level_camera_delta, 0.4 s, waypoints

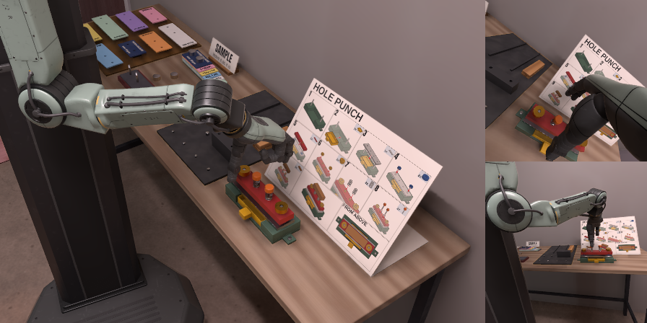R 32 800 922, -1 100 0, 83 1 55, 115, tips 20 -13 148, 31 125 149, 8 125 150, -13 48 79. Base. Camera 921, 0 65 76, 100 0 0

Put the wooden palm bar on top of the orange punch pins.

R489494544500528500476t499516501i500484501m500487500r500500499 B500500500
